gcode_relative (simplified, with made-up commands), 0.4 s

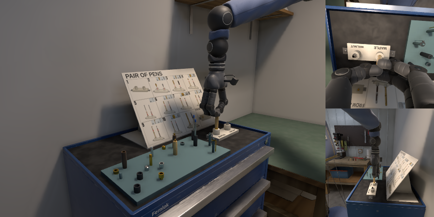R 648 -345 89, 0 0 -100, 16 99 0, 0, tips 0 -5 156, 15 4 157, -15 4 158. Base. Camera 304 400 312, 62 -75 -23, -77 -63 -2

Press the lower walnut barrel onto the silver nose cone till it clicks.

G91 G1 X1.9 Y10.0 Z30.7 A0.0 B0.0 C0.0 S11.0
M100 (thumb) 0.0 -24.5 8.2
M100 (index) 0.0 22.7 6.0
M100 (middle) 0.0 23.4 6.0
